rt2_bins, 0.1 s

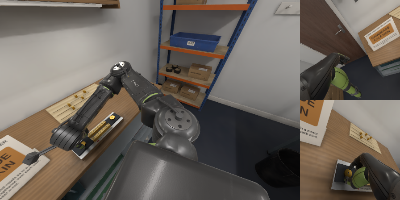R 439 -169 47, 0 2 -100, 87 -49 -1, 12, tips 14 27 124, 15 65 125, 7 43 67, -9 40 60, -21 40 54. L 350 353 343, 0 0 -100, -100 0 0, 96, tips 15 12 123, 21 -106 124, 4 -106 125, -13 -107 122, -28 -104 102. Base. Head -70 42. Camera 50 -77 537, 25 -70 -67, -94 -34 0

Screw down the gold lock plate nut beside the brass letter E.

0 128 127 128 127 127 91 255 128 128 128 128 128 128 128 128 127 127 128 127 127 128 126 128 128 128 128 128 128 0 128 128 128 128 128 128 128 128 128 128 128 128 128 128 128 128 128 128 128 128
